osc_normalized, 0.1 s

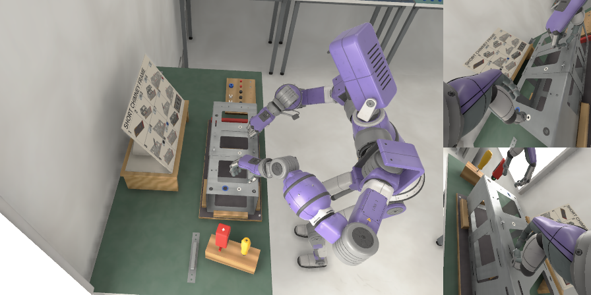R 473 -83 168, 30 -9 -95, 70 70 15, 0, tips 17 35 107, 19 54 108, 7 44 64, -10 42 58. L 512 158 220, 21 0 -98, -75 64 -16, 40, tips 15 -19 124, 21 -75 125, 4 -74 126, -13 -75 121. Base. Camera 594 815 1211, 1 -62 -78, -100 -4 3

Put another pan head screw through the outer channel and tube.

[-0.007, -0.001, -0.020, -0.014, 0.015, -0.001, 0.99, 0.000, 0.000, 0.000, 0.000, 0.000, 0.000, 0.000, 0.000, 0.000, 0.000, 0.000, 0.000, 0.000, 0.000, 0.000, 0.000, 0.000, 0.000, 0.17, 0.000, 0.000, 0.000, 0.000, 0.000, 0.000, 0.000, 0.000, 0.000, 0.000, 0.000, 0.000, 0.000, 0.000, 0.000]
